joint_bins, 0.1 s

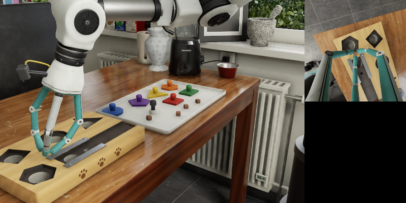R joints 54 2 -74 77 -137 77 -62, 508 218 87, 24 20 -95, 66 -75 1, 11, tips 0 -10 198, 12 5 199, -11 6 199. Torso joints 464. Base. Camera -46 581 430, 56 -75 -35, -80 -60 0

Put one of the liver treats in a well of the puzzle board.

127 125 127 123 128 126 127 0 128 128 128 128 128 128 128 128 128 128 128 128 128
